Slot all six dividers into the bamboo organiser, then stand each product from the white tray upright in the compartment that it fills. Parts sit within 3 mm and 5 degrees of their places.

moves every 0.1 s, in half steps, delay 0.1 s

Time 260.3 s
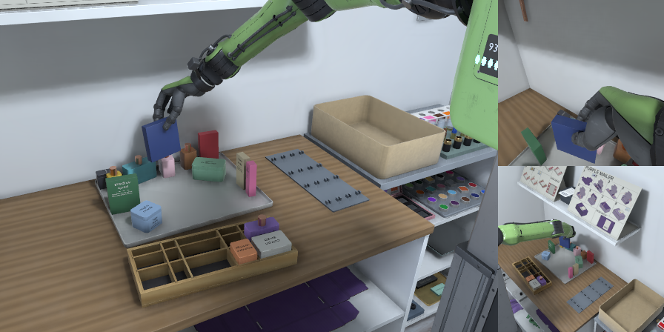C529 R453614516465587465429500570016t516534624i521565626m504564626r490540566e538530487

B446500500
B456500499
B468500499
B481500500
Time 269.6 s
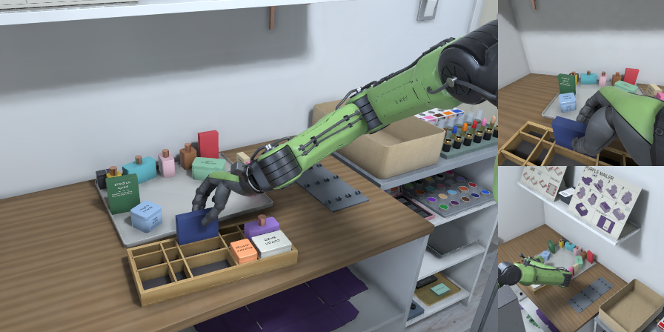C529 R479639454448583480457494590027t513527624i521569625m504568626r490540566e570591488

R500446500e498450502
R500450500e498452500
R500462500e502460498
R500478500e502476498
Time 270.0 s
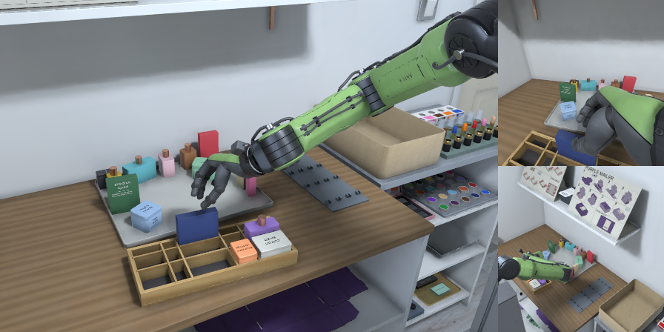C529 R479628454448583481457494590027t513527624i521569625m504568626r490540566e570581488

hold
R500500500
hold
hold
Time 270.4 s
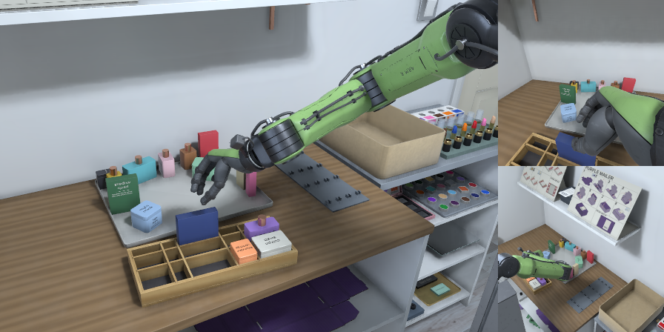C529 R479626454448583480457494590027t513527624i521569625m504568626r490540566e570578488

hold
B501500494
B504500480
B507500461
R500500502500502500500 B509500446
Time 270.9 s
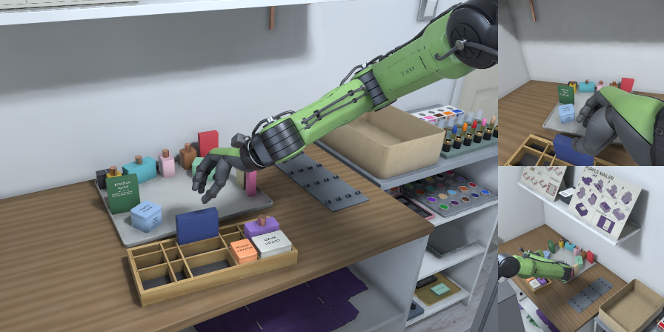C529 R480626457448583482459494591027t513527624i521569625m504568626r490540566e572578489

B510499438
R502500502 B510499439
B509500448
B506500463
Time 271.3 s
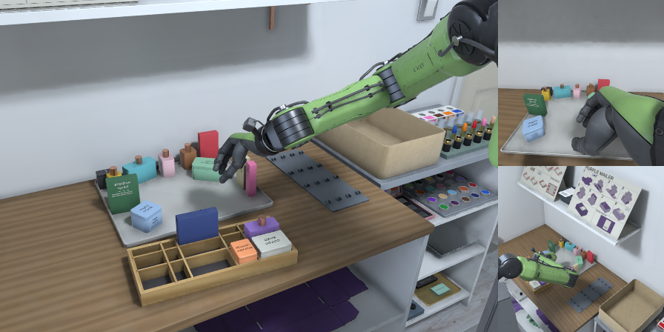C529 R490626479445583491476495597027t513527624i521569625m504568626r490540566e586578495

B503500482
R500498498
R499498496
hold
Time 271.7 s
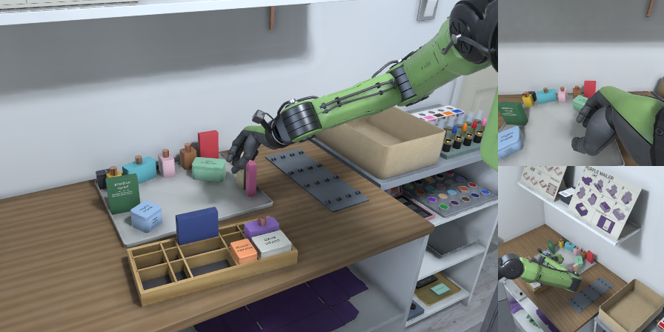C529 R495626488445583495482495598027t513527624i521569625m504568626r490540566e592578497

hold
hold
hold
R491506516504502497500t502492500i503506500m502507499
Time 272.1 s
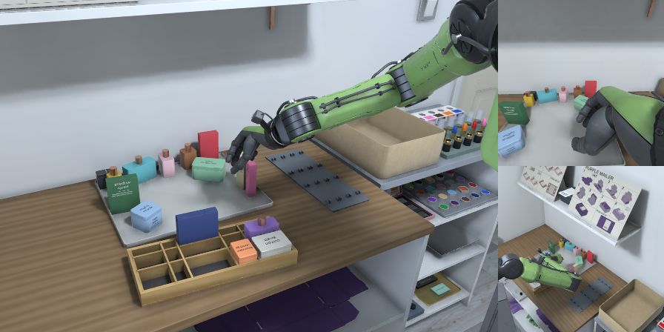C529 R494626487445583495482495598027t513527624i521569625m504568626r490540566e592578496

R479512537507506495500t502484500i503515500m502515499
R463520562508512490500t502481500i503518500m502518499
R453528583509514486500i501513500m501513500
R451530591509516482500
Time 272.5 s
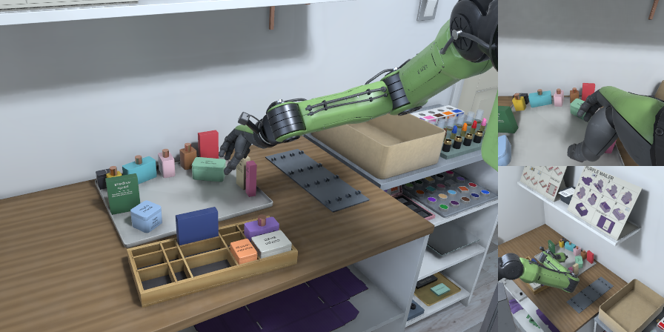C529 R489630497449586502488491599058t515511624i524584625m506584625r490540566e588582494

R455528590506518480500
R462524585502520479500
R469522580498522480500
R475518572496520480500
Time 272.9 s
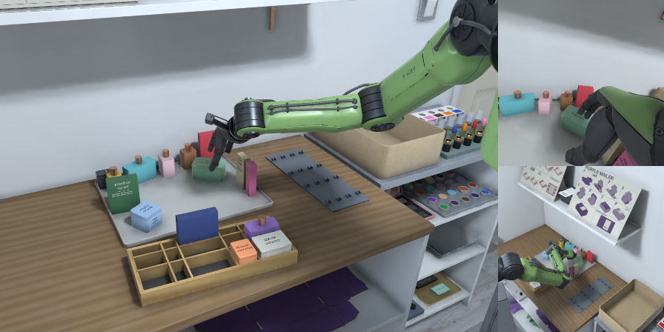C529 R480637515463593510499489599065t515507624i524587625m506587625r490540566e574589485

R480518565492516481500
R485516558491514483500
R490516551489510488500
R495514546492506489500
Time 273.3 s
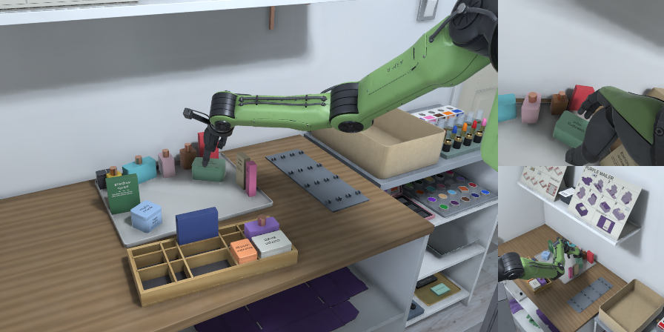C529 R475641528477597508509494599066t515507624i524587625m506587625r490540566e558587479

R499514539492504491500
R501510526493504495500
R501506516495502497500
hold
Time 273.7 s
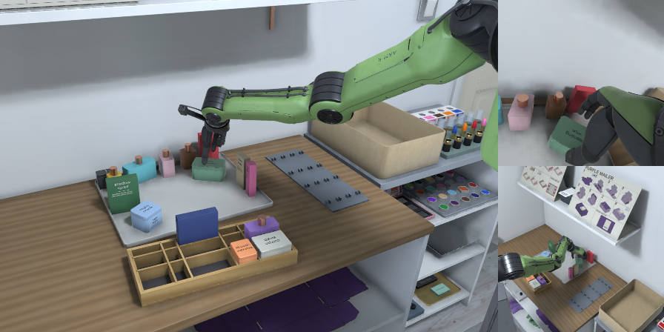C529 R475644535482598502512500599066t515507624i524587625m506587625r490540566e547581477

R502500502
hold
hold
R500500500
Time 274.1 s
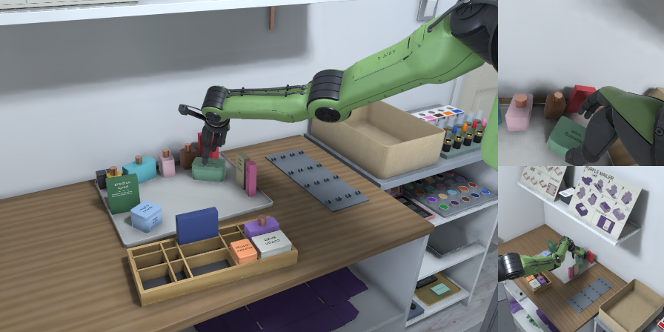C529 R475644535483599502512500599066t515507624i524587625m506587625r490540566e546580476

R500510500e500510500
R500524500e500526500
R500536498e500538500
R498536498e500536500
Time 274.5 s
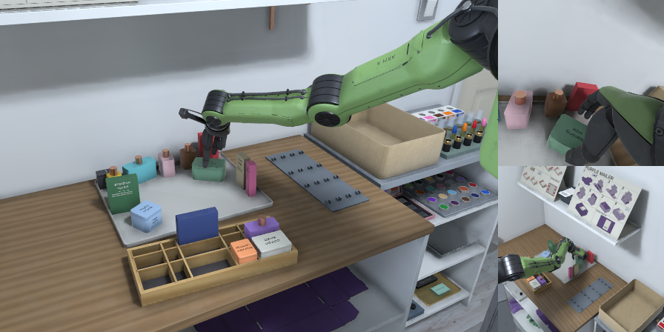C529 R475648535483599502512500599066t515507624i524587625m506587625r490540566e546582477

R498524500e498524500
hold
hold
hold
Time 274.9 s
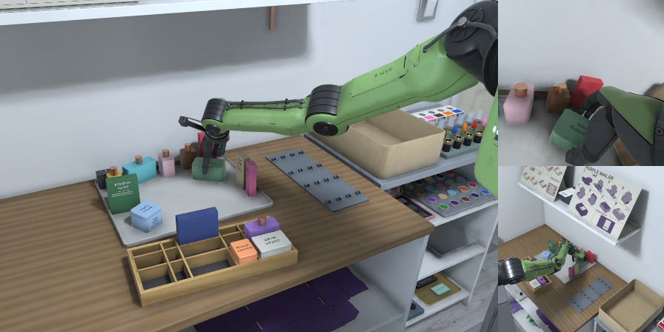C529 R475652535483599502512500599066t515507624i524587625m506587625r490540566e546588477

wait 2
Rt501510500i497494500m498495500
hold
Ri498494500m498495500
Rt501505500i499495500m499495500
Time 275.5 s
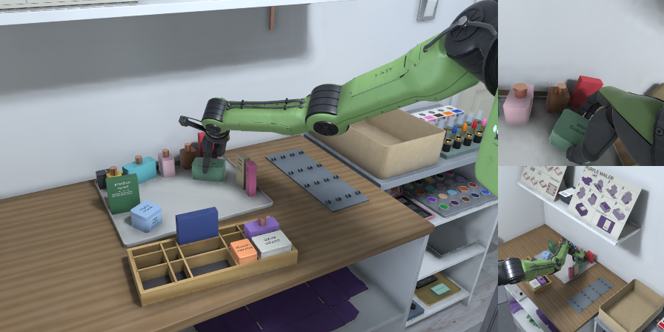C529 R475652535483599502512500599055t516513624i522583625m505584625r490540566e546587477

Rt501506500i500494500m500495500
Rt501508500i500494500
Rt501510500i500493500m500495500
Rt500511500
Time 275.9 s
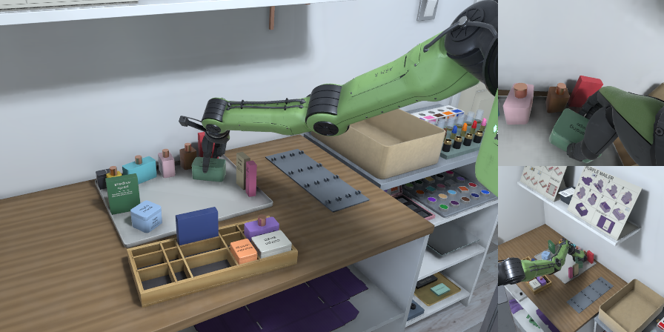C529 R475652535483599502512500599050t517515625i521580626m504580626r490540566e546587477

Rm500494499
Rt499509499
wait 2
R502498498
R502486498e502486500
R500470500e500468500
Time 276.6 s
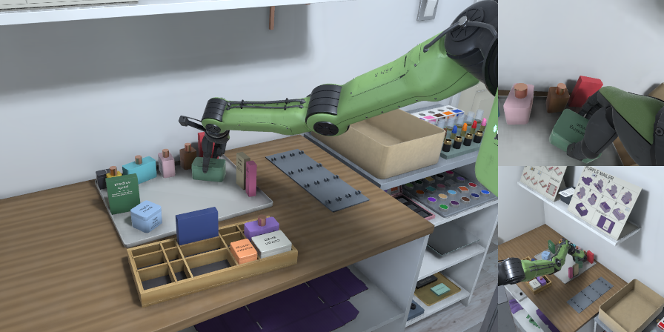C529 R475652535483599502512500599050t516515625i521580626m504579626r490540566e546587477

R500454500e500458500
R502444500e503456504
R502442500e503454504
R502448500e500454502
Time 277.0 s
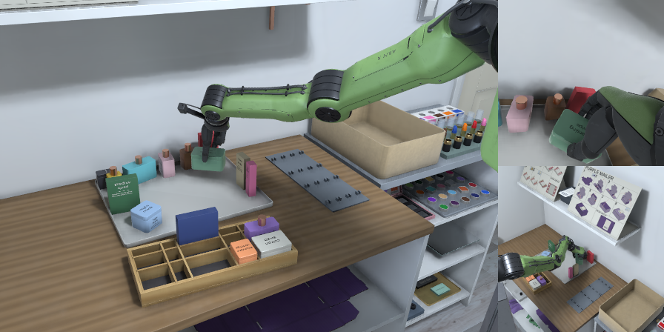C529 R475642535483599503512500599050t516515625i521579626m504579626r490540566e546580477

R502452500e500454500
R500454500e500454500
R502454500e500454500
R502454498e500454500
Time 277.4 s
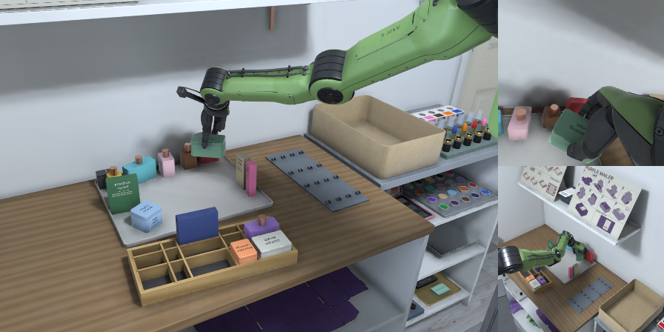C529 R475632535483599503512500599050t516515625i521579626m504579626r490540566e546570477

R502456498e500454500
R500464500e497456496
R500480500e498472498
Re498490498
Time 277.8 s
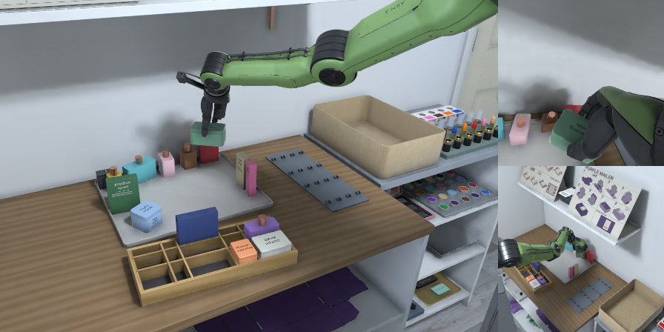C529 R475624535483599502512500599050t516515625i521579626m504579626r490540566e546560477

hold
hold
hold
hold
B500500504
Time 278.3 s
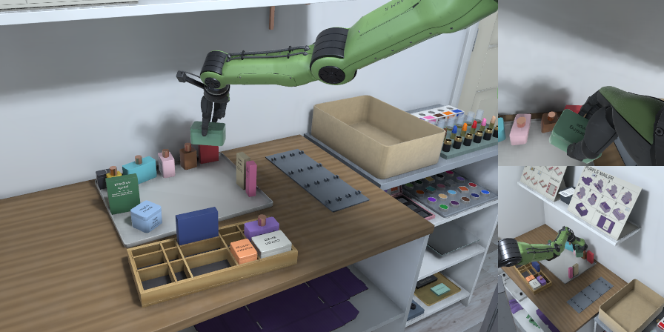C529 R475624535483599502512500599050t516515625i521579626m504579626r490540566e546559476

B501500515
B501500532
R497498494 B502500549
B503500561
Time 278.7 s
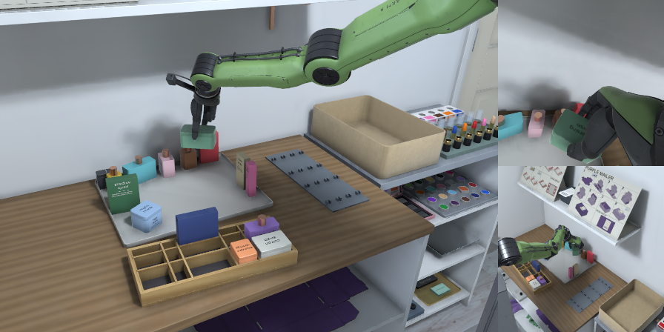C529 R466624527483598501506500600050t516515625i521579626m504579626r490540566e542559473

R499498494 B503500568
R499498496 B503500571
B503500569
B503500562
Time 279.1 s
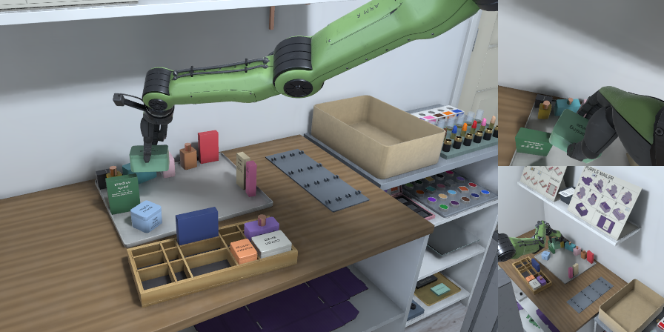C529 R440624492483598497486500599050t516515625i521579626m504579626r490540566e525559457

B502500552
R500498502 B502500539
R501498504 B501500522
hold
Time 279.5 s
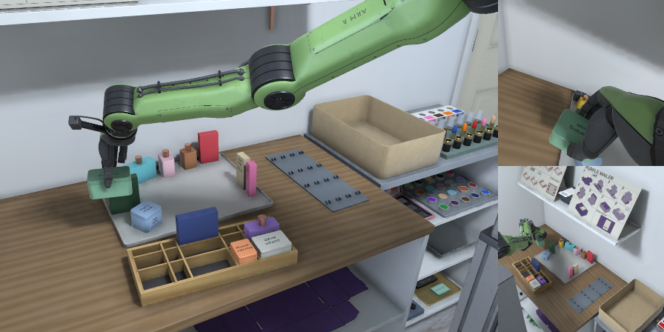C529 R426623465484599495472500596050t516515625i521579626m504579626r490540566e515559441

R501500506
hold
hold
hold
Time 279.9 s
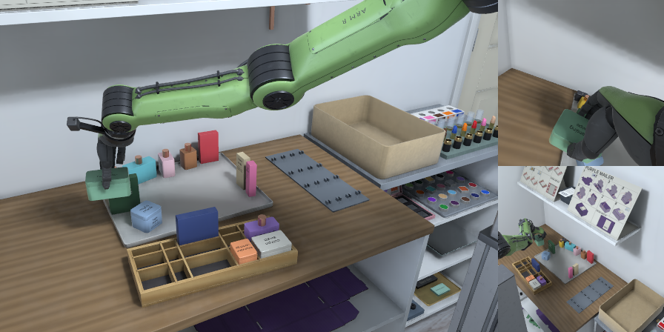C529 R426624466484599495472500596050t516515625i521579626m504579626r490540566e514559440

hold
hold
hold
R505494495502500500500
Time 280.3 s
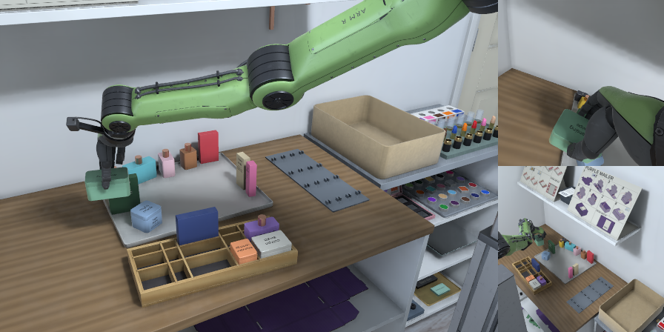C529 R426624466483599495472500596050t516515625i521579626m504579626r490540566e514559440

R510488490504502499500
R521482482506502497500
R530476476507502496500
R541478468508500498500
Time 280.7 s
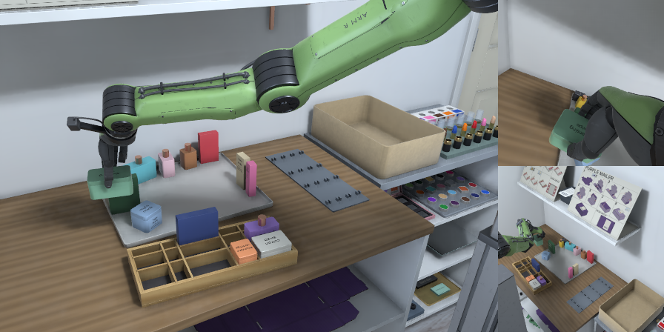C529 R429621463485599498473497596050t516515625i521579626m504579626r490540566e516561442

R548480464508498500500
R555486459508496500500
R559490458506494501500
R566496454505490503500
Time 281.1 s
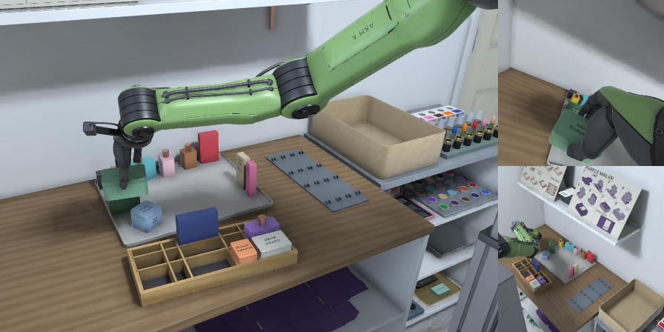C529 R440617456484599505471491595050t516515625i521579626m504579626r490540566e526567448

R572500451503488504500
R583506447500488502500
R591512445498488502500
R597522446494488501500
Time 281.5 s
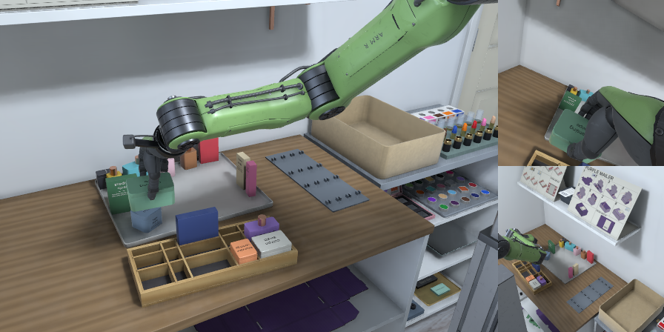C529 R456617446481598505464488592050t516515625i521579626m504579626r490540566e537570457

R600528448489490498500
R597534453487496496500
R586534461487498494500
R566528471489500496500
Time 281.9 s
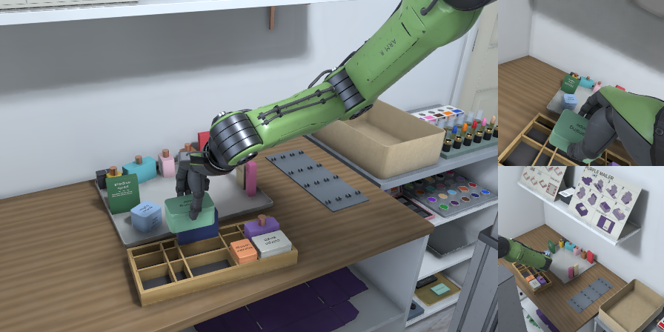C529 R477623437481598497459495591050t516515625i521579626m504579626r490540566e551573463

R545518479493500495500
R522510488495500497500
R507504495
hold
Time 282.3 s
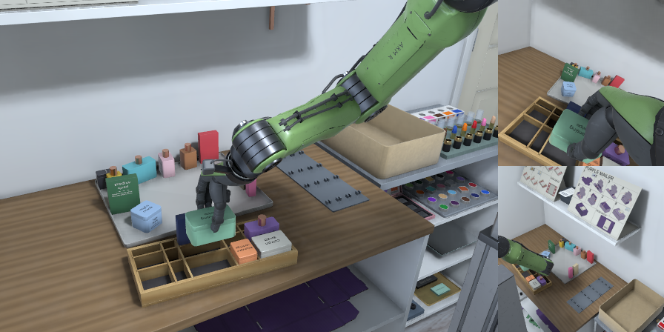C529 R485626433484598493458500591050t516515625i521579626m504579626r490540566e558574464

hold
R500500500
R500508500e500510500
R500526500e500526500
R500542498e502540498
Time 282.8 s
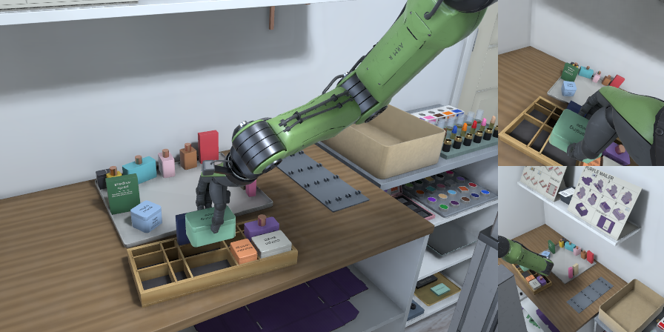C529 R485627433484598493458500591050t516515625i521579626m504579626r490540566e558575464

R500552498e502546498
R500550498e502548498
R502546498e500546500
R502538498e498544502
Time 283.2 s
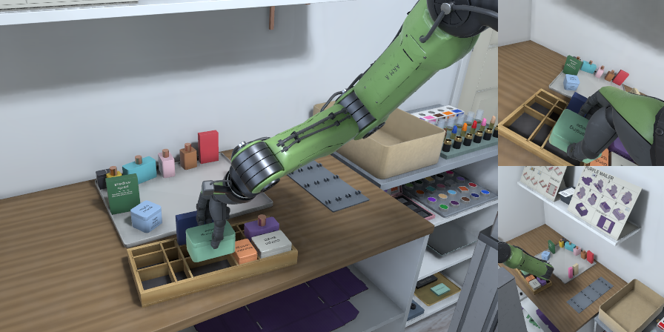C529 R485637433484598492458501591050t516515625i521579626m504579626r490540566e558584464

R502522498e496532503
R500506500
hold
hold
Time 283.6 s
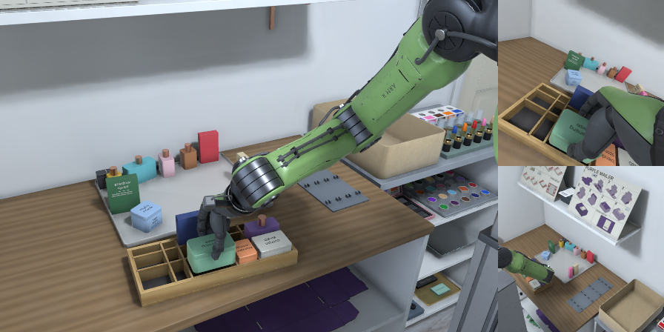C529 R485643433484598493458500591050t516515625i521579626m504579626r490540566e558591464

hold
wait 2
R500500498
R500500498
hold
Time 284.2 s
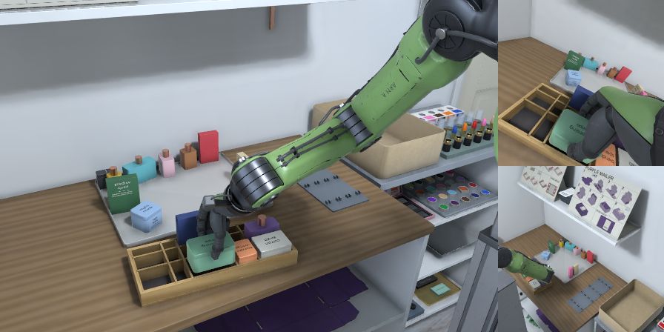C529 R485643433484598493458500591050t516515625i521579626m504579626r490540566e558591464

R500500500
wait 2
R500506500e500508500
R500514500e500516500
R502516500e500520500
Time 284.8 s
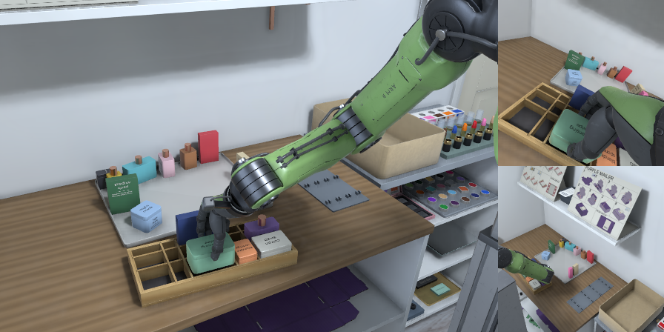C529 R485644433484598493458500591050t516515625i521579626m504579626r490540566e558591464

hold
hold
hold
hold
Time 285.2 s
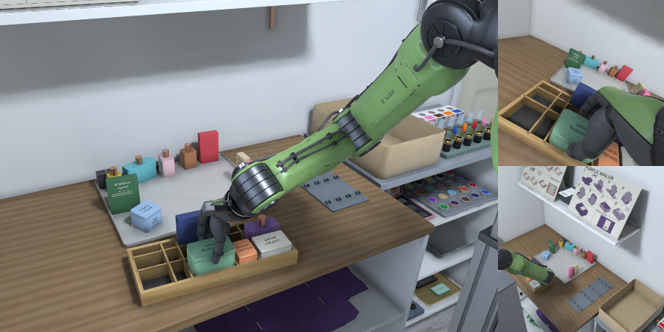C529 R485645433484598493458500591050t516515625i521579626m504579626r490540566e558594464

hold
R500506500e500508498
R500518500e500520498
R500530498e500532498
R500530498e498536498
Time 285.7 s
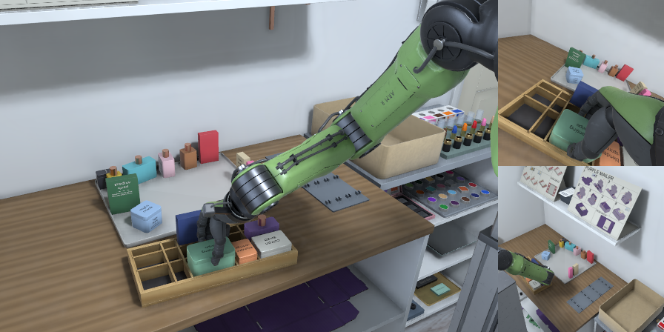C529 R485647433484598493458500591050t516515625i521579626m504579626r490540566e558595464

R500520498e500524500
hold
Rt499505499i500498500m500497500
R500504500t499505498i500499499
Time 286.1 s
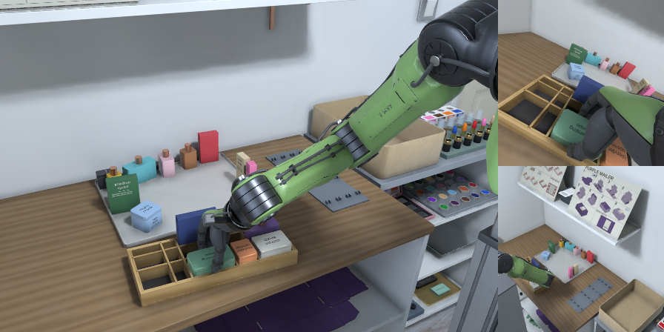C529 R485651433484598493458500591050t516514625i521579626m504579625r490540566e558600464

hold
Rt499508498
Rt500511499i500496500
Rt499500499i500506500m500505500
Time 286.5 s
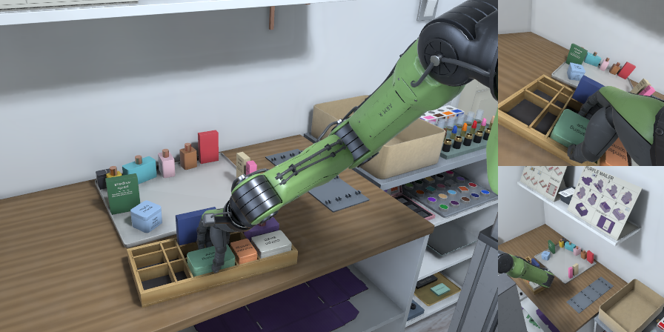C529 R485651433484598493458500591051t515514624i521580625m504579625r490540566e558600464

Rt498496500i500507500m500505500
Rt498492500m500506501
Rm500506500
Rt500497500i500500501m500503500
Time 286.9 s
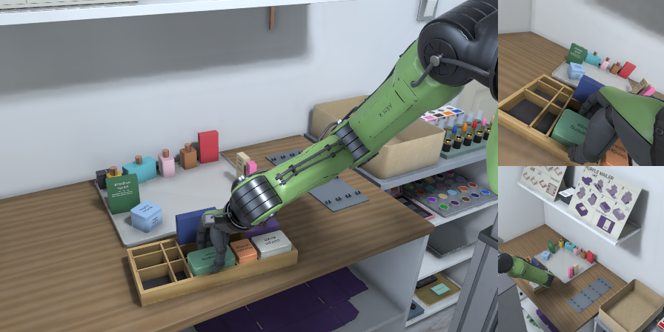C529 R485652433484598493458500591059t513511624i521586625m504584625r490540566e558600464

Rt501501500i500499500m500500499
Rm500498500
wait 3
R500496500
R500484500e500484500
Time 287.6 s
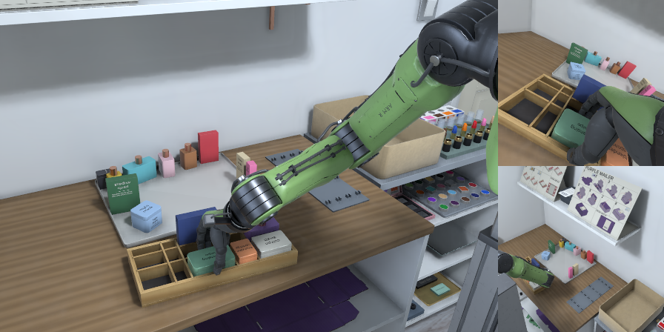C529 R485652433484598493458500591061t514509624i521585625m504585625r490540566e558600464

R500466500e500466500
R500450500e498454500
R500446500e498452500
R500448500e498452500
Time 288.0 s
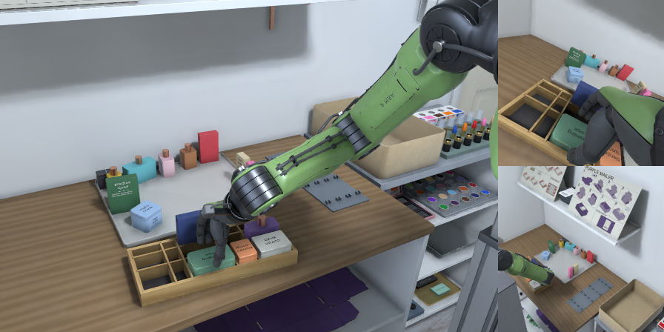C529 R485645433484598493458500591061t514509624i521585625m504585625r490540566e558594464

R500456500e500454500
R500468502e502464500
hold
R500498500500502500500
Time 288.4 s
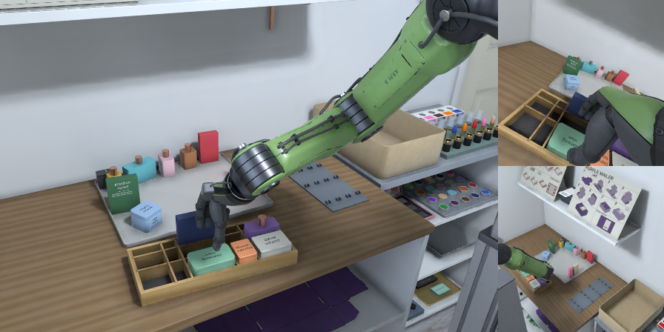C529 R485636433484598493458500591061t514509624i521585625m504585625r490540566e558584464

hold
hold
hold
B499500500
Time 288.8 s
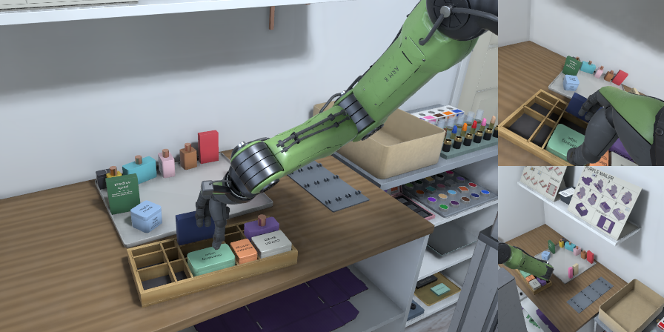C529 R484636433484598493459500591061t514509624i521585625m504585625r490540566e558584464

B491500498
B477500496
B462500493
B450500491
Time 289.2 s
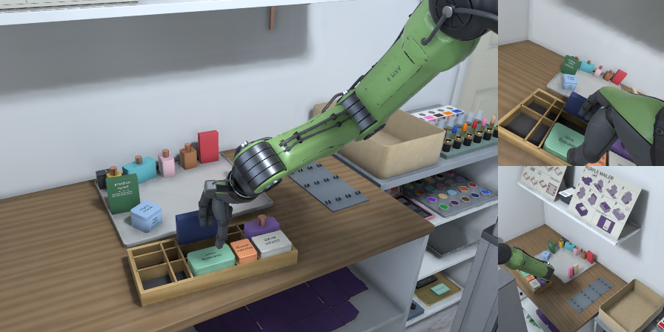C529 R487636435484599493459500591061t514509624i521585625m504585625r490540566e562584466

B442501490
B440501489
B443501491
B450500493
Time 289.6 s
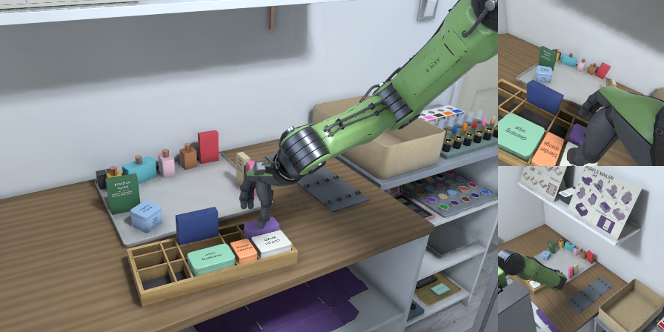C529 R509636452483598493462500593061t514509624i521585625m504585625r490540566e583584480

B461500495
B475500496
hold
hold
